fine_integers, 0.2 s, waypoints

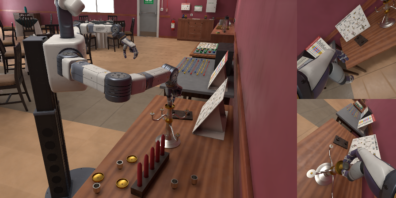R 573 -209 261, -1 -1 -100, 57 82 -1, 21, tips 14 29 124, 24 66 125, 6 65 124, -10 40 59, -21 40 54. L 429 399 373, 0 0 -100, -91 42 0, 55, tips 15 -12 125, 24 -82 125, 6 -82 126, -10 -40 66, -21 -39 59. Base. Camera 223 -1291 769, 19 90 -40, 98 -20 2
57265,-20886,26056,-9332,-29959,119,2119,1396,2909,12366,2424,6579,12492,608,6476,12393,-958,3991,5894,-2108,4023,5350,42921,39946,37339,-16849,26503,6,5527,1466,-1206,12474,2412,-8225,12536,636,-8241,12564,-1021,-4041,6600,-2125,-3938,5919,0,0,0

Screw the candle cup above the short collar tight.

57250,-20764,26067,-14442,-27921,26,671,1795,4403,11918,2221,5827,12295,596,5925,12198,-960,4095,5741,-2106,4075,5153,42926,39962,37312,-16849,26506,16,5533,1464,-1215,12475,2409,-8229,12534,633,-8244,12560,-1028,-4032,6599,-2162,-3938,5851,-3,-1,-3
